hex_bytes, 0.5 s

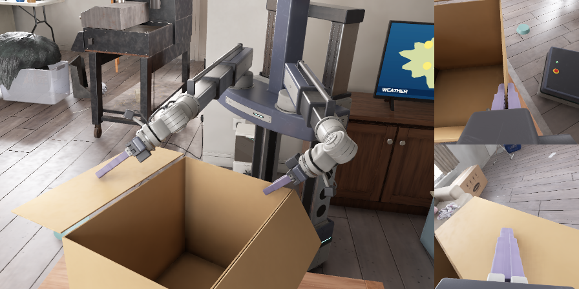R -282 521 912, -77 55 -31, -7 41 91, 0. L 165 563 930, -60 72 35, 50 0 87, 4. Camera 1382, 2 42 91, 100 -4 0

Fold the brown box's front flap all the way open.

57499B87D73D397856FED800800800800800800FFC
